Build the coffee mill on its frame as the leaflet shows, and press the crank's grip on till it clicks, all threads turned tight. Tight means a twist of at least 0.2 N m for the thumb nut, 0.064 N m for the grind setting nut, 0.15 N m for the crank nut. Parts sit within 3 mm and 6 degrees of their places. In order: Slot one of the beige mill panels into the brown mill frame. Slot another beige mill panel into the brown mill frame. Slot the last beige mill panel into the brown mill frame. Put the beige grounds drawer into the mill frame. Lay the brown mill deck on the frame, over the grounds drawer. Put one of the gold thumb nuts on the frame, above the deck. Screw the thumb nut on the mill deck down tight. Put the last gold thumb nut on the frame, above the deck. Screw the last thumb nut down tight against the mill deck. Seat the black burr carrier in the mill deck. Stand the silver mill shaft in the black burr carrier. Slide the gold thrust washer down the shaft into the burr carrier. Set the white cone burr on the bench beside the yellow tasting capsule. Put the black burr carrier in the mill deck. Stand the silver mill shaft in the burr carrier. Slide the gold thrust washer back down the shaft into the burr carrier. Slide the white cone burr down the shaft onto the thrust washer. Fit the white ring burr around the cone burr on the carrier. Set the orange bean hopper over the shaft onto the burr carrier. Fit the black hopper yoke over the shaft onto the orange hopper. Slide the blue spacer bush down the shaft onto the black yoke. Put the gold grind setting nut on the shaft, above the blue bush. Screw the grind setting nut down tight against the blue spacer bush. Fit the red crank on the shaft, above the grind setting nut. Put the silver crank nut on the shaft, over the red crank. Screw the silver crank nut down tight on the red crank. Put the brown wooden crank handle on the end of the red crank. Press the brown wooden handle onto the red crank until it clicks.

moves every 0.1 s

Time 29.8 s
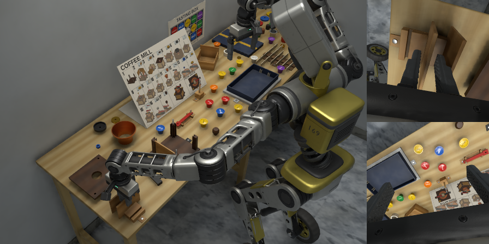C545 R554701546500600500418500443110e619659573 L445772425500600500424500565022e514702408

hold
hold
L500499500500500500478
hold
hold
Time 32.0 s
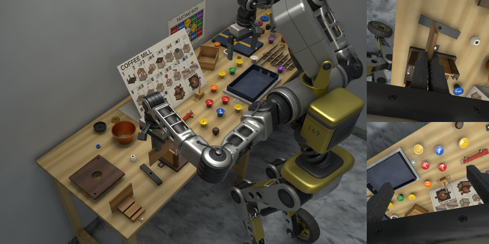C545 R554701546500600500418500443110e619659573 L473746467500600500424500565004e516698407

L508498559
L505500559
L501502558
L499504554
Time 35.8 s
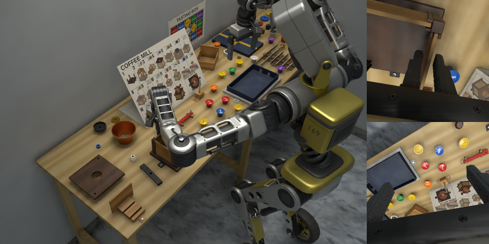C545 R554701546500600500418500443110e619659573 L475770502500600500424500565018e495713433

L500492500
L499484499
L498480496
L496480492
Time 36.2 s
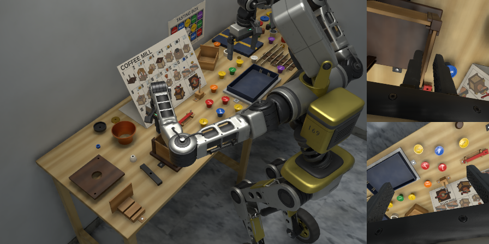C545 R554701546500600500418500443110e619659573 L474763501500600500424500565018e495712432

L491482481
L485486469500500500504
L479490457
L476493450
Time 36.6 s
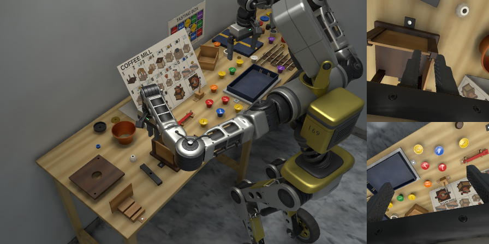C545 R554701546500600500418500443110e619659573 L467757486500600500424500565022e500706424

L474495446e520486474
L473497445
L473499446
L474500445
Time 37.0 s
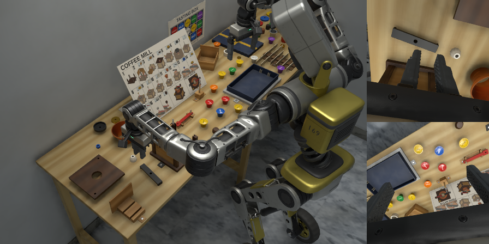C545 R554701546500600500418500443110e619659573 L455756462500600500424500565022e507701414

L474501445
L474502446
L474504448500499500500
L476506452
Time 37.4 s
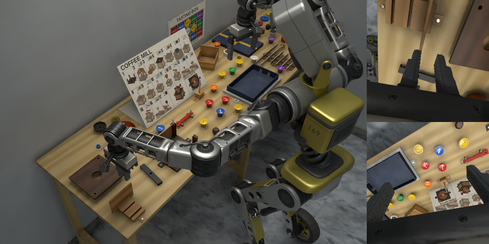C545 R554701546500600500418500443110e620659573 L443757439501600501423500564022e510699412

L483509464
L489510478499500501500
L494506490
L498502498
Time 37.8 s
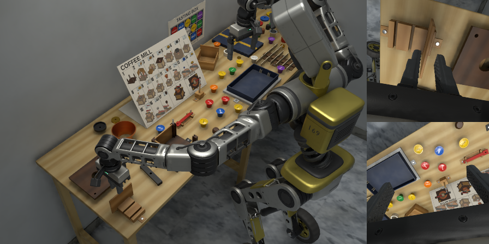C545 R554701546500600500418500443110e620659573 L438760430500600500423500564022e509700413

hold
hold
L501508500
L501516501
